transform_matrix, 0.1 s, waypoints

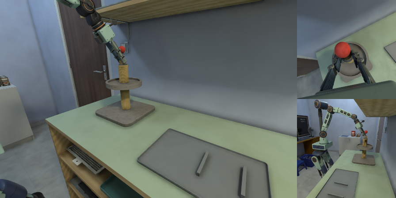R 653 -32 1179, 55 -13 -82, -22 -97 0, 39. Base. Camera 96 -642 1232, 75 56 -35, 59 -80 -1
matrix: 0.803 -0.225 0.552 0.653 -0.184 -0.974 -0.128 -0.032 0.566 0.001 -0.824 1.179; gripper: 0.039
base: 0.000 0.000 0.000

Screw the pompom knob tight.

matrix: 0.601 -0.689 0.405 0.655 -0.563 -0.724 -0.397 -0.035 0.567 0.010 -0.823 1.178; gripper: 0.030
base: 0.000 0.000 -0.001
